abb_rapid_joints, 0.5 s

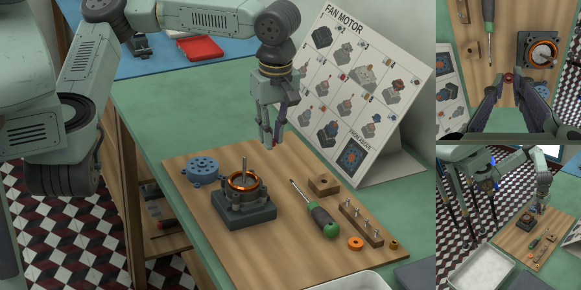R joints -66 111 75 113 66 95 39, 646 33 155, 1 1 -100, -100 0 -1, 17. Torso joints 601. Base. Camera 122 -944 864, 32 77 -55, 92 -38 0
MoveAbsJ [-65.7,110.6,74.9,113.0,65.8,94.9,38.7], vmax, fine, tool0;
g_MoveTo 16.6;
Set_torso [601.0];
Set_base [0.0,0.0,0.0];

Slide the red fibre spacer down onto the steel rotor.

MoveAbsJ [-69.5,114.1,64.9,121.5,56.4,96.8,30.4], vmax, fine, tool0;
g_MoveTo 11.3;
Set_base [0.1,0.0,0.0];
